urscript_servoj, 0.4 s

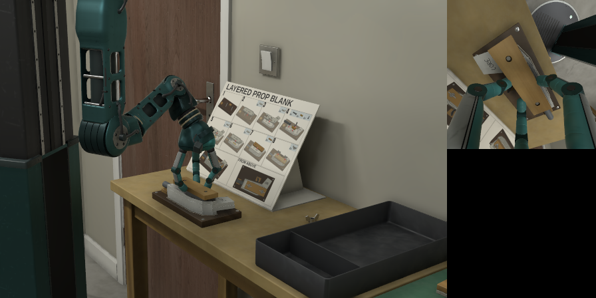R joints -77 -10 119 -41 -101 -105, 204 219 77, 1 1 -100, -99 15 -1, 46, tips 0 -28 154, 33 19 153, -24 14 153. Torso joints 811. Base. Camera 699 -1247 607, -27 92 -27, 96 28 1
servoj([-1.3449, -0.1722, 2.0785, -0.7207, -1.7713, -1.8412])
rq_move(176)
set_thumb([0.000, -0.028, 0.154])
set_index([0.033, 0.019, 0.153])
set_middle([-0.024, 0.014, 0.153])
set_torso([0.811])
set_base([0.000, 0.000, 0.0000])

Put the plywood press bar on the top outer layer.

servoj([-1.3318, -0.1584, 2.0465, -0.7083, -1.7658, -1.8493])
rq_move(202)
set_thumb([0.000, -0.025, 0.153])
set_index([0.018, 0.010, 0.148])
set_middle([-0.020, 0.011, 0.152])
